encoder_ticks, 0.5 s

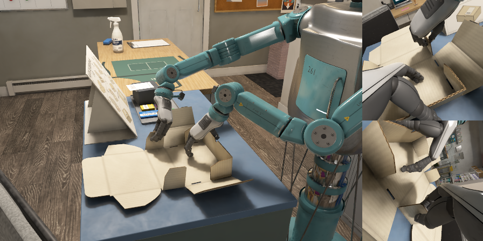R joints 71 19 -69 47 98 -49 -90, 658 -109 903, 45 3 -89, -4 100 2, 0, tips 15 39 124, 20 52 124, 4 52 126. L joints 48 1 -51 82 23 -85 70, 505 -50 886, -23 -35 -91, -94 -16 30, 93, tips 15 9 124, 21 -99 126, 5 -100 124. Torso joints 340. Base. Camera 808 801 1430, -23 -86 -45, -97 26 0
2858,2265,1265,2585,3167,1489,1021,0,15,39,124,20,52,124,4,52,126,2597,2061,1466,2976,2306,1079,2849,93,15,9,124,21,-99,126,5,-100,124,340,0,0,2048

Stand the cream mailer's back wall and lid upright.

2827,2394,1211,2831,3101,1604,1141,0,17,56,118,20,44,120,4,43,121,2594,2058,1469,2955,2319,1085,2841,90,15,6,125,21,-98,126,4,-101,126,341,0,0,2048
